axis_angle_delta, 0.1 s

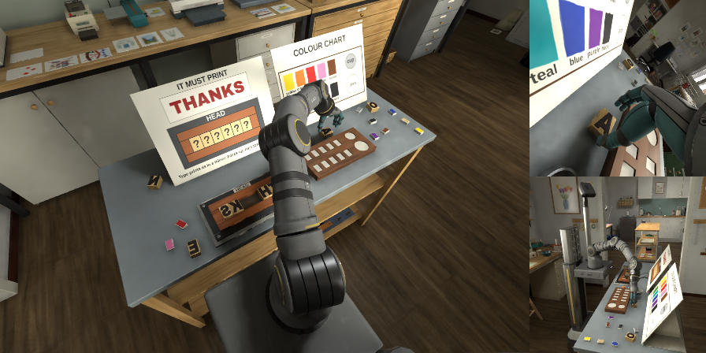R 485 -437 44, 0 0 -100, -3 -100 0, 59, tips 13 4 105, 18 75 106, 3 75 106. Base. Camera 4 121 665, 51 -30 -80, -50 -86 0

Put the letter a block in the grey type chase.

position: 0.0 0.0 -0.3; rotation: 0.01 0.00 -1.00 0.5; gripper: 5.6; thumb: 0.0 0.3 0.0; index: 0.0 0.0 0.0; middle: 0.0 -0.3 0.0
base: 0.0 0.0 0.0
